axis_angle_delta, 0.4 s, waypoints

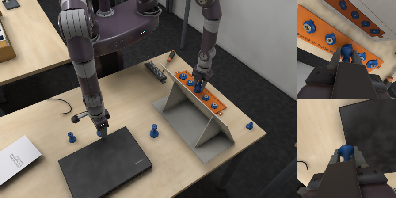R 338 -339 86, -1 0 -100, 99 -15 -1, 45. L 425 239 54, 0 0 -100, -97 -24 0, 37. Base. Camera 904 -564 942, -50 44 -75, 66 75 0

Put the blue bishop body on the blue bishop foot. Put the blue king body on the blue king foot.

right position: 0.0 0.0 0.0; gripper: 3.5
left position: -0.4 0.2 -0.8; gripper: 2.7
base: 0.0 0.0 0.0
